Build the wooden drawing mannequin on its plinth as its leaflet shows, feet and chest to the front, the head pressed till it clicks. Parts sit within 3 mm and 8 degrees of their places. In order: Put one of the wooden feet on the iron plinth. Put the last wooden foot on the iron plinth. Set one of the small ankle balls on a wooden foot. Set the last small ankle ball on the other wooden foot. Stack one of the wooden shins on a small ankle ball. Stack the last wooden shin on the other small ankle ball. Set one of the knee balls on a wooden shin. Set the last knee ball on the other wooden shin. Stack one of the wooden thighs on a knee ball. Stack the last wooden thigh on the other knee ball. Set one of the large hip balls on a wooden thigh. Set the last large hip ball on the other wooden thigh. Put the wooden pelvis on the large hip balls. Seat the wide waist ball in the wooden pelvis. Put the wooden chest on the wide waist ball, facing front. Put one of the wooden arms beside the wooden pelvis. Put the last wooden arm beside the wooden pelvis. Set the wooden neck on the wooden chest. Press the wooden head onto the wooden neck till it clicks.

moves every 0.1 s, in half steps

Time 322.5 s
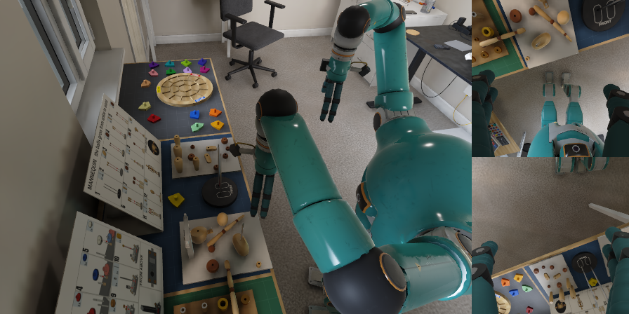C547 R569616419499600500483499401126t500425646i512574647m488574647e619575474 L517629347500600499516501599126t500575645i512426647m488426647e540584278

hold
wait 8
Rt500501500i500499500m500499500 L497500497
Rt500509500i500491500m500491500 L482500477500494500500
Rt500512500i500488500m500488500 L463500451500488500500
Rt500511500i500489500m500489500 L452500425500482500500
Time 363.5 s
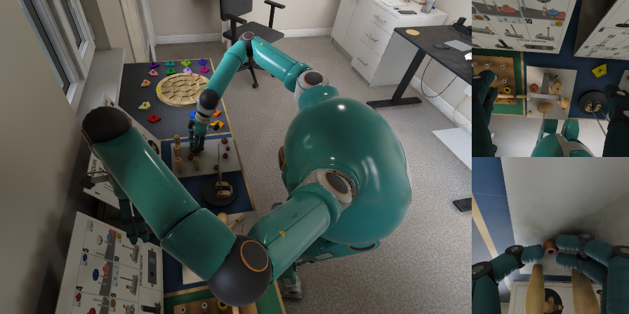C547 R457698448466593488534500406011t500485630i512513631m488513631e514619514 L447629330500600499477501597126t500575645i512426647m488426647e501593284

Rt500504500i500495500m500494500
Rt500499500i500500499m500495500
Rt500499499i500500499m500495500
Rt500502498i500497499m500499499
Rt500504498i500497499
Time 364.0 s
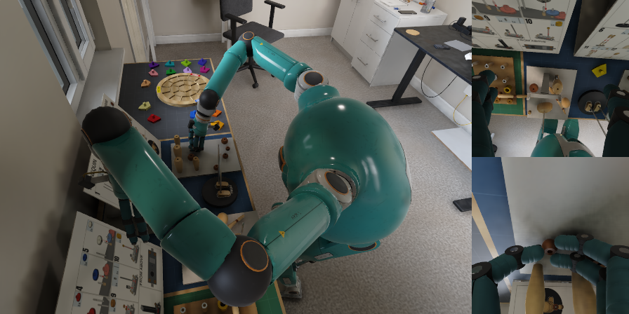C547 R457697448466593488534500406008t500485630i512513631m488507631e514619514 L447629330500600499477501597126t500575645i512426647m488426647e501593284

Rm500500499
hold
Ri500496498m500499499
hold
hold
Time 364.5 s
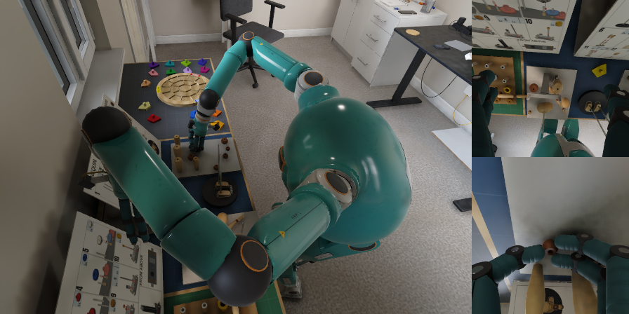C547 R457697448466593488534500406008t500485630i512513631m488508631e514619514 L447629330500600499477501597126t500575645i512426647m488426647e501593284

R500490500
R501474497
R506446487500498500500
R513420477500496500500
R525400460500492500500
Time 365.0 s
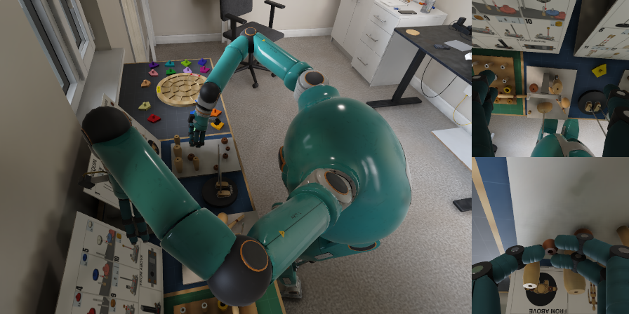C547 R459686445466593487536500407008t500485630i512513631m488508630e515613514 L447629330500600499477501597126t500575645i512426647m488426647e501593284

R534390443500488500500e498442480
R541390432500484500500
R544392429500482500500i500495498
R545396426502480499500
R546400424501480497500i500495497e484442451
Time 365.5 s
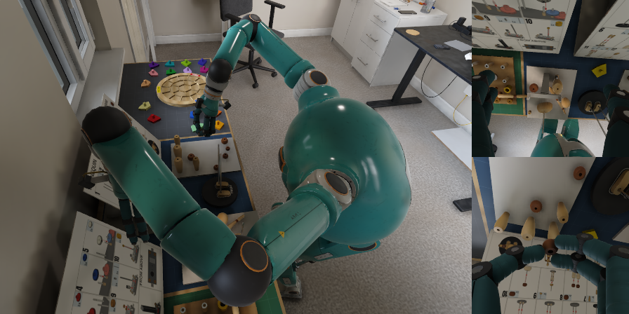C547 R470656426468593482550501413008t500485630i512513632m488508630e513599507 L447629330500600499477501597126t500575645i512426647m488426647e501594284

R549402419499480498500
R548406417500482500500
R547418419500484500500m500500501
R544432424500488500500
R538454437500492500500e493462446
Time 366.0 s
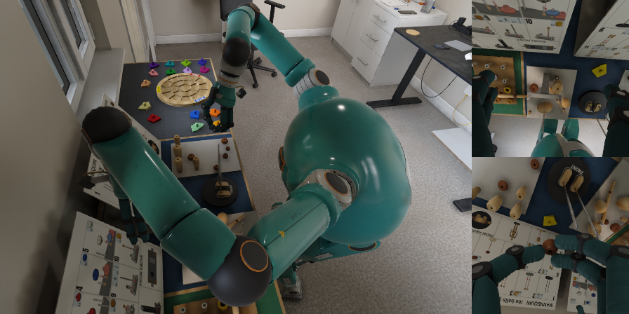C547 R484631404472593478563501422008t500485630i512513631m488508631e509584490 L447629330500600499477501597126t500575645i512426647m488426647e501594284

R529476453e496472457
R515492474e497486478
hold
hold
hold
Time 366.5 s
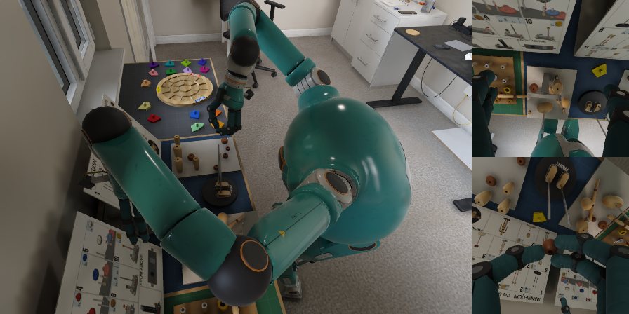C547 R488628397472593477564500423008t500485630i512513631m488508631e508580484 L447629330500600499477501597126t500575645i512426647m488426647e501593284

R498514501497500499500
R497528499496500499500
R498534501496500499500
R498534501496500499500
R498534501
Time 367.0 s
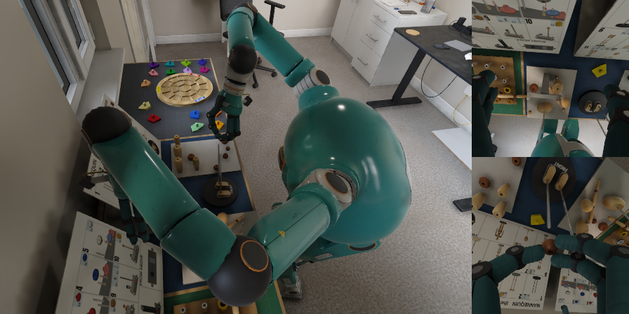C547 R487635397473593474564498423008t500485630i512513631m488508631e507584486 L447629330500600499477501597126t500575645i512426647m488426647e501593284

R500532500
R500522500
R500514500
R500512500
R500512500
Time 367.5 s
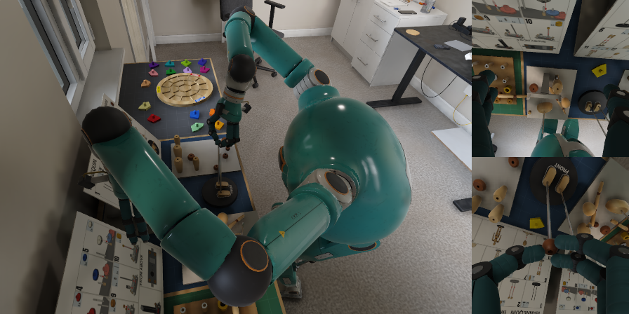C547 R487641397473593474564497423008t500485630i512513631m488508631e505587487 L447629330500600499477501597126t500575645i512426647m488426647e501593284

R500508500
hold
hold
R500516500e501500502
R500534500
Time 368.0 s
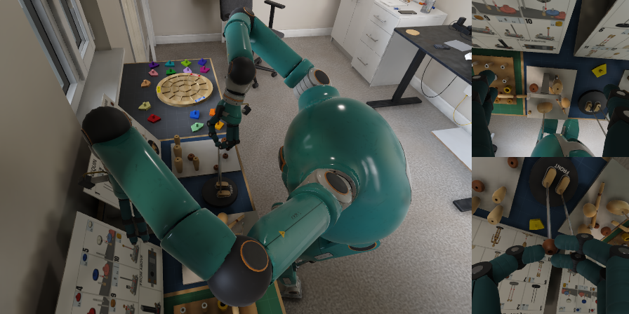C547 R487644397473593474564497423008t500485630i512513631m488508631e505587487 L447629330500600499477501597126t500575645i512426647m488426647e501594284

R503554501
R503574501
R500592500
R500600500497500499500i500498500m500499499e475548494
R502604499t500502500i500499501m500498499e474552492
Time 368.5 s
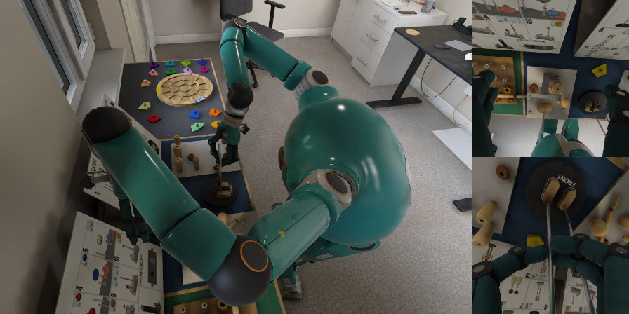C547 R487665397473593474564497423003t500488629i512508629m488508631e499597485 L447629330500600499477501597126t500575645i512426647m488426647e501594284

R503604501t500504501i500497502m500496500e473558490
R503592501t500504501i500496501m500497500
R502574499t500499500i500501500m500500499
R501552497t500501498i500500499m500499498
R501534497
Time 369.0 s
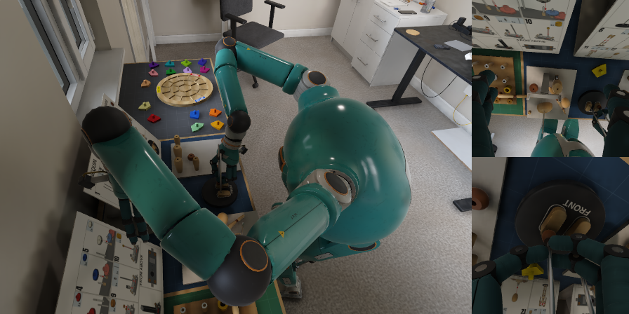C547 R487688397473593474564497423000t500489629i512507630m488505630e493611483 L447629330500600499477501597126t500575645i512426647m488426647e501594284

R502518499t500503499
R502510499m500498500
R502506499i500499500
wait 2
Rt500501500m500499499
Rt500500501i500501500m500500499
Rt500498500i500502500m500502500
Rt500497500i500504500m500503500
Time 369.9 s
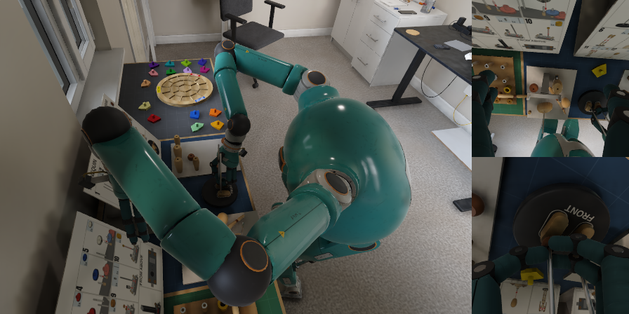C547 R487691397473593474564497423000t500489627i512507629m488505630e493613482 L447629330500600499477501597126t500575645i512426647m488426647e501594284

Rt500496500i500505500m500504500
Rt500497501
hold
Rt500498502
Rt500497502
hold
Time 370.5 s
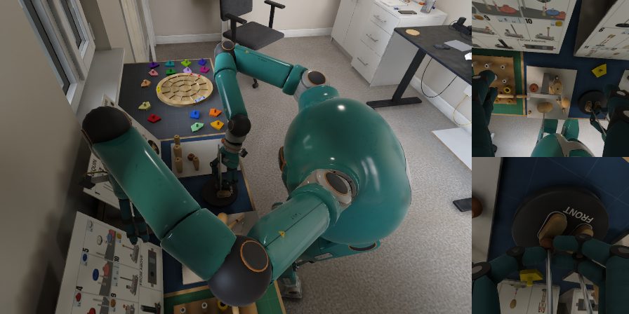C547 R487691397473593474564497423006t500487626i512511629m488509630e493614482 L447629330500600499477501597126t500575645i512426647m488426647e501594284

Rt500497503
hold
hold
R513490525500498500500t500488504i500509501m500512501
R528482554500492500500t500484504i500510501
R529478575500470500500t500491501m500511500
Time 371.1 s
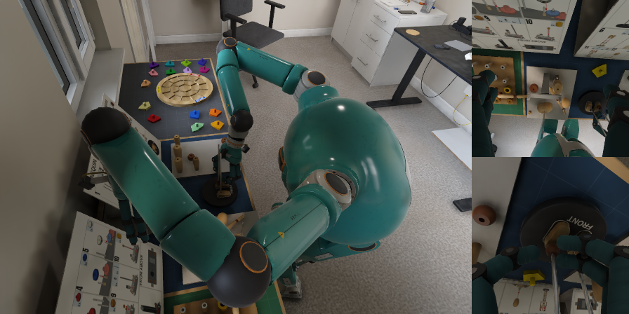C547 R491689403473593473566497425022t500477630i512517630m488516631e496612489 L447629330500600499477501597126t500575645i512426647m488426647e501594284

R522482585502450499500t500500499m500505500
R512488582502442499500e582476601
R507494571500442500500i500501500e578482582
R501498567501442502500
R499500568503440501500
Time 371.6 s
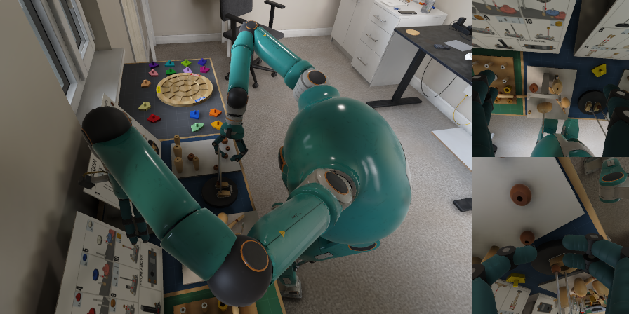C547 R494686424489593464594499467027t500477629i512521630m488521631e516607514 L447629330500600499477501597126t500575645i512426647m488426647e501593284

R499506572503440501500
R498510577501440502500
R497516575501448502500
R499526566501464502500
R500524546501482502500
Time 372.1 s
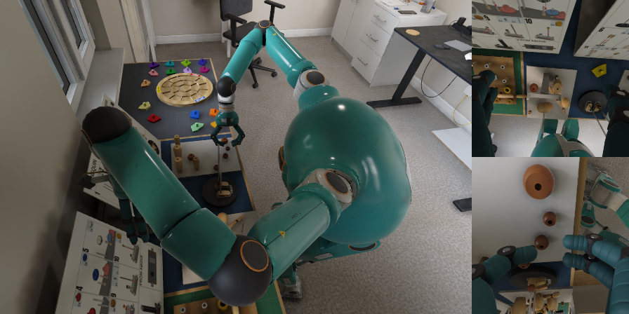C547 R495690444505593464599500515027t500477629i512521630m488521631e530611524 L447629330500600499477501597126t500575645i512426647m488426647e501593284

hold
R501502504502498499500
hold
hold
R496508499
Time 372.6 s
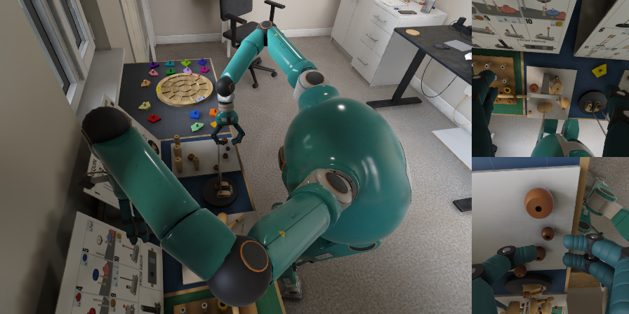C547 R495692447506593465598500518027t500477629i512521630m488521631e531611525 L447629330500600499477501597126t500575645i512426647m488426647e501593284

R494518500
R497524499
R499522498e490504495
R499516498e492500496
R499508498
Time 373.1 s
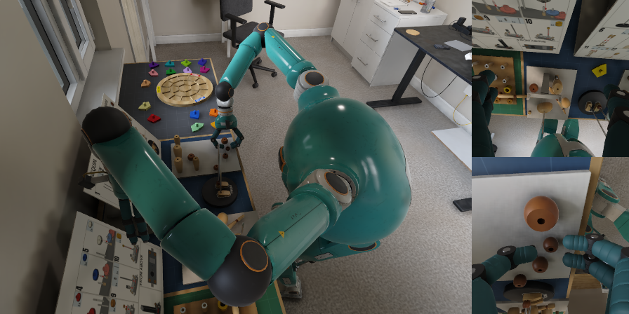C547 R494697447507593465598500518027t500477629i512521630m488521631e529613524 L447629330500600499477501597126t500575645i512426647m488426647e501594284

R500506500
R500506500
hold
hold
hold
Rt500505500i500495500m500495500
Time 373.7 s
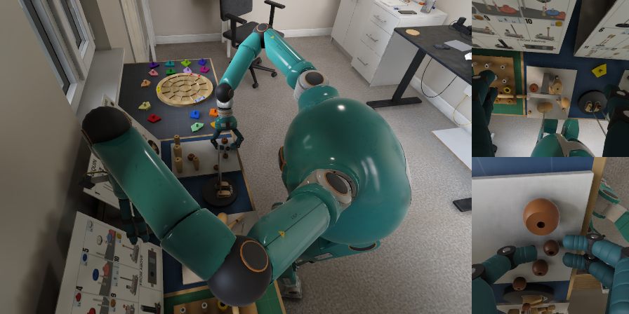C547 R494698447506593465598500518027t500477629i512521630m488521631e528613524 L447629330500600499477501597126t500575645i512426647m488426647e501594284

hold
Rm500495500
Rt500503500i500495500m500495500
Rt500503500i500495500m500495500
Rt500503500i500495500m500495500
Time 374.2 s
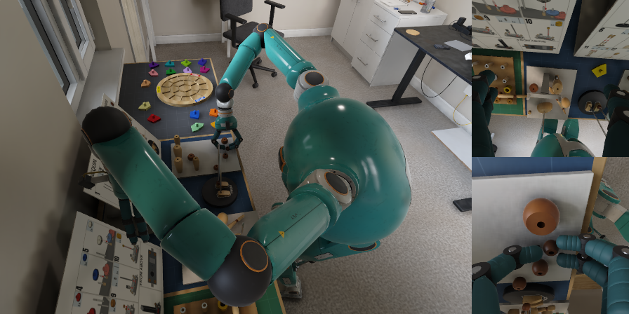C547 R494698447506593465598500518013t500483629i512514630m488513631e528613524 L447629330500600499477501597126t500575645i512426647m488426647e501594284

Rt500503500i500495500m500495500
Rt500504500i500495500m500495500
Rt500501500i500498500m500498500
Rt500501499i500499499m500499499
Rt500502497i500499498m500498498
Rt500502498
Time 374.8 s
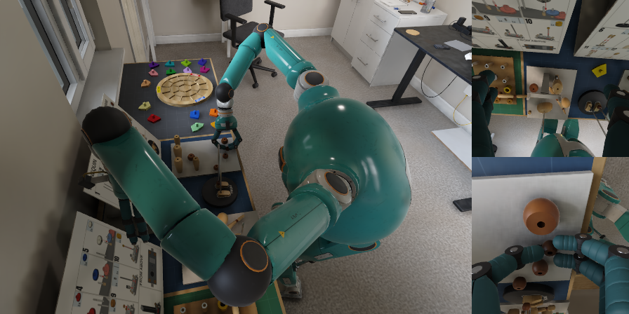C547 R494698447506593465598500518010t500484630i512511631m488511631e529613524 L447629330500600499477501597126t500575645i512426647m488426647e501594284

hold
hold
R500488500
R499472498
R499444490500506500500
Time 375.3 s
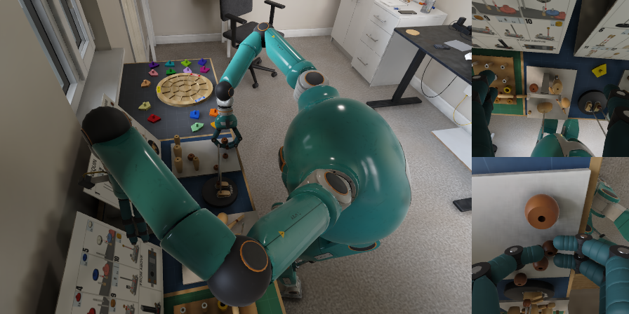C547 R494695447506593465598500518010t500484629i512511630m488511631e529612524 L447629330500600499477501597126t500575645i512426647m488426647e501594284

R499418479500516500500
R499402465500538500500e512456492
R498404454501558497500e504450486
R496412451499566498500
R498422450500568500500
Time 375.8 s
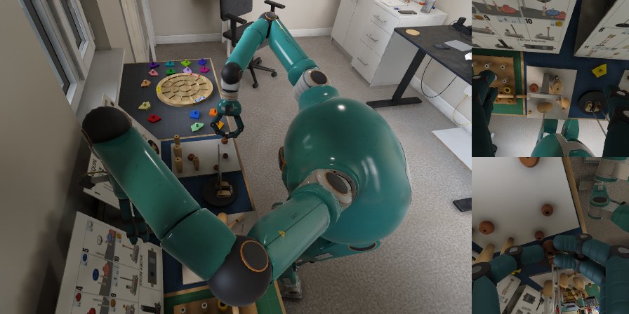C547 R493670436492593465597500477010t500484629i512511630m488511631e532601522 L447629330500600499477501597126t500575645i512426647m488426647e501594284

R499430452500570500500
R496434451499570498500e473444456
R495438447497570499500e469436443
R494440445498570501500e465436432
R496442442500568500500e453448423
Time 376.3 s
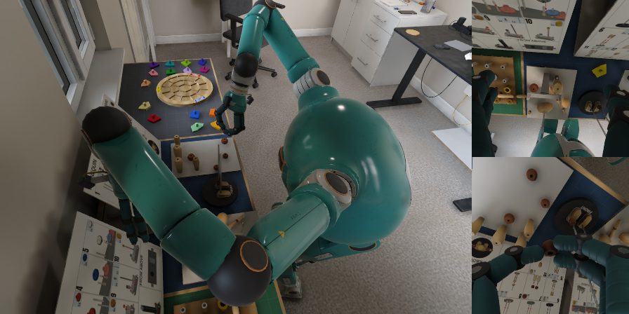C547 R492651422472593476563499423010t500484629i512511630m488511631e524585508 L447629330500600499477501597126t500575645i512426647m488426647e501594284

R494444439500568500500e441464412
R494448430498570501500e435474399
R491452423498570501500e436480384
R491460410499566503500e445480366
R491470402499560503500e452492362
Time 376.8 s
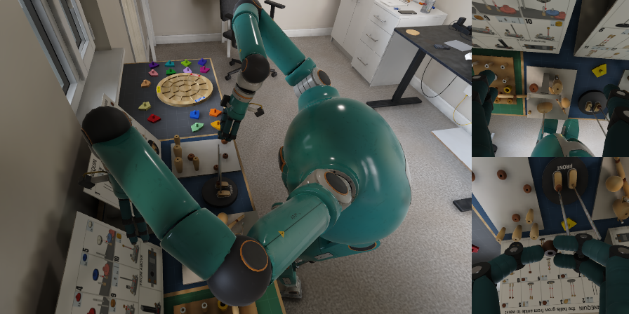C547 R490637402463593497503498400010t500484629i512511630m488511631e508577477 L447629330500600499477501597126t500575645i512426647m488426647e501594284

R493486414499542503500e462510384
R494502437499522503500e478512421
R496504468
R499500490
hold
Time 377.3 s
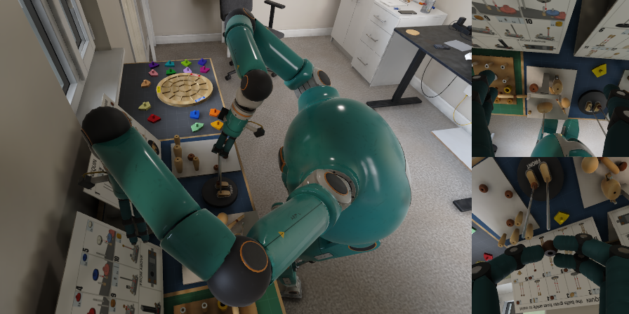C547 R489636387463593504482498402010t500484629i512511630m488511631e502579458 L447629330500600499477501597126t500575645i512426647m488426647e501594284

hold
R503516501498500501500
R507530502
R504526501498500501500
R502516499
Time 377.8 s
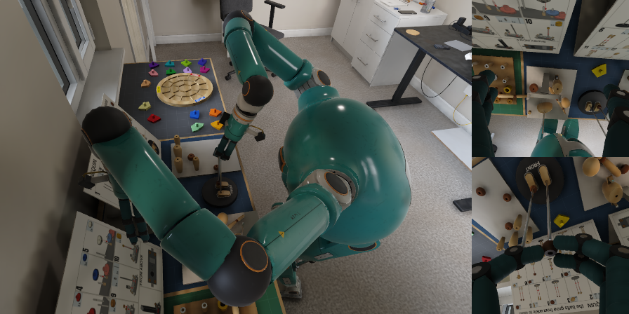C547 R490640387462592503482496402010t500484629i512511630m488511631e501580459 L447629330500600499477501597126t500575645i512426647m488426647e501594284

R500512500
R500512500
hold
R500502500
hold
hold
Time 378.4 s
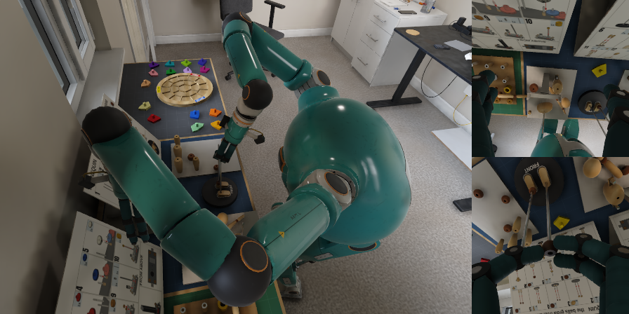C547 R490642387462592503482496402010t500484629i512511630m488511631e500581459 L447629330500600499477501597126t500575645i512426647m488426647e501594284

R500516500
R501536502
R501556502
R502574499i500499500e482528489
R502590499e478536484
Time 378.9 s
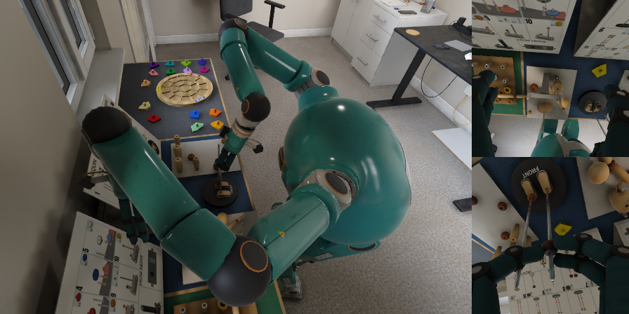C547 R490654388462592503482496402010t500484629i512511630m488511631e497586457 L447629330500600499477501597126t500575645i512426647m488426647e501594284

R503602501t500501499e475548481
R503608501e473556482
R503604501t500502499e475558481
R503592501m500497498
R503576501
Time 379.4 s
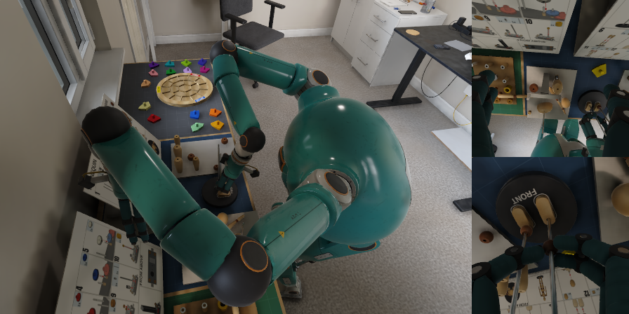C547 R489682388462592504482497402009t500485629i512511630m488511631e491601451 L447629330500600499477501597126t500575645i512426647m488426647e501594284

R502554499t500501500
R502534499
R503518501
R503510501
hold
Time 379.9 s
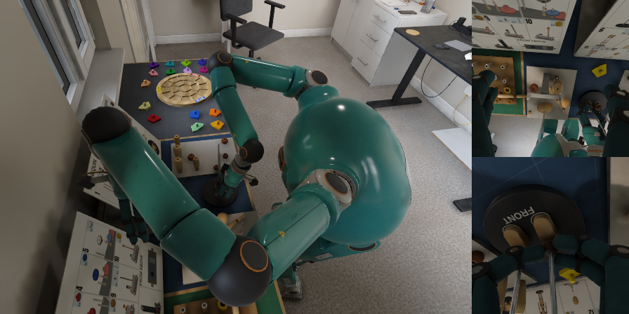C547 R489691387461592504482496402009t500485629i512511630m488511631e489607449 L447629330500600499477501597126t500575645i512426647m488426647e501594284

hold
hold
Rm500498499
Rt500500499m500499500
Rt500498500i500502500m500502500
Rt500497500i500503500m500503500
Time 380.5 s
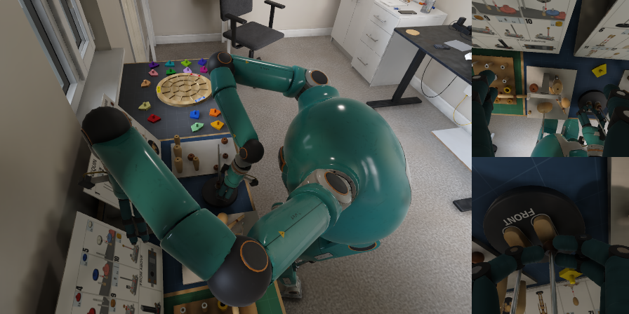C547 R490692388462592504482496402011t500484629i512511630m488513631e489608449 L447629330500600499477501597126t500575645i512426647m488426647e501594284

Rt500495500i500505500m500504499
Rt500497500i500505500m500504500
Ri500505500m500504500
hold
hold
hold
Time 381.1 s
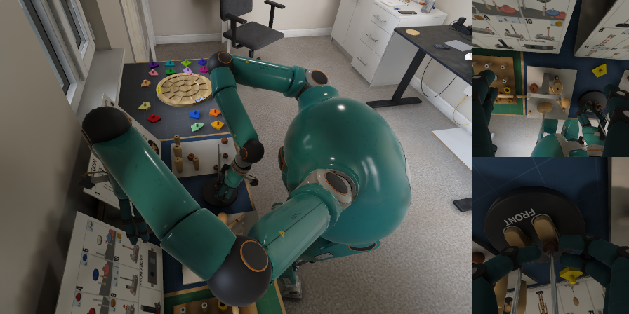C547 R490692388462592504482496402021t500480629i512518630m488518631e489608449 L447629330500600499477501597126t500575645i512426647m488426647e501594284

Rt500500501
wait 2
R516472497500498500500t500493500i500507500m500507500
R534440495500496500500
R544408498501490502500e522432503
R543386503501480504500e532414519
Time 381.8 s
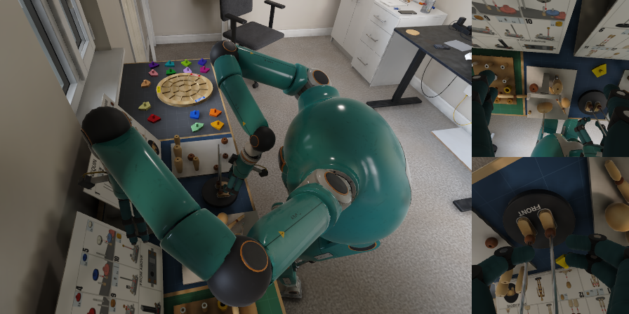C547 R497676387460592501488496401033t500474630i512524630m488524631e491599449 L447629330500600499477501597126t500575645i512426647m488426647e501594284

R531372511502472506500
R517370520502470506500
R498370532502468506500
R480374542502464506500
R454394559500462506500
